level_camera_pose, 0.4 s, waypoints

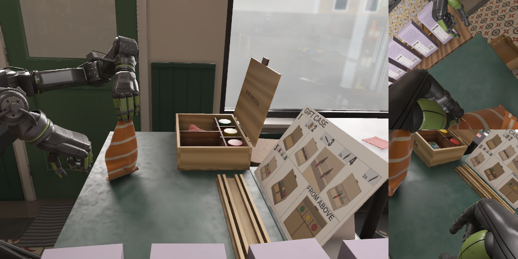R -269 364 595, -9 98 16, 87 0 49, 19, tips 15 23 124, 15 71 126, 6 44 74, -10 41 66, -22 39 59. L -215 320 850, 0 100 1, -16 -1 99, 0, tips 11 -41 125, 20 -45 124, 4 -50 127, -13 -48 121, -28 -49 109. Base. Camera 1347, 1 38 92, 100 -4 0
R433591399491598516587500549019t500500500i500500500m500500500r500500500l500500500 L446580462500600501484499599000t500500500i500500500m500500500r500500500l500500500 B500500500

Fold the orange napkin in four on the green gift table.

Rt500499500l501500500 L446580463500600501485499599000t506479492i499506497m501509496
